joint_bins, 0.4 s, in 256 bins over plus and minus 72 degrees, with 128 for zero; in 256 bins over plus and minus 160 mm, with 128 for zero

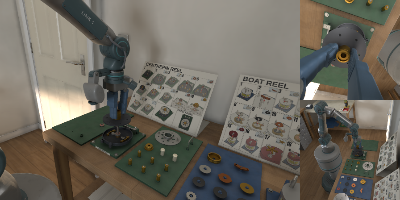R joints 60 5 121 1 54 -97, 233 -350 123, 1 1 -100, -58 81 0, 29. Torso joints 75. Base. Camera -368 -244 431, 86 -35 -37, -35 -93 7

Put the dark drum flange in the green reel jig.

130 127 130 128 127 126 66 128 128 128 128
